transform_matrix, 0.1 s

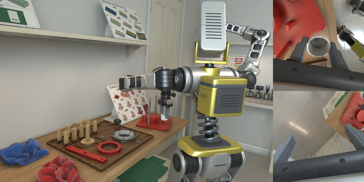R 378 -244 518, 0 0 -100, 0 100 0, 110. L 378 65 111, -1 0 -100, -98 -22 0, 46. Base. Camera -788 583 522, 95 -26 -20, -26 -97 4
right matrix: -1.000 0.000 0.001 0.378 0.000 1.000 -0.001 -0.244 -0.001 -0.001 -1.000 0.518; gripper: 0.110
left matrix: 0.219 -0.976 -0.005 0.378 -0.976 -0.219 0.003 0.065 -0.004 0.005 -1.000 0.111; gripper: 0.046
base: 0.000 0.000 0.000

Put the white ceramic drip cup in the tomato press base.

right matrix: -1.000 0.000 0.001 0.378 0.000 1.000 0.000 -0.244 -0.001 0.000 -1.000 0.518
left matrix: 0.227 -0.974 0.001 0.429 -0.974 -0.227 -0.003 0.030 0.003 0.000 -1.000 0.099; gripper: 0.037
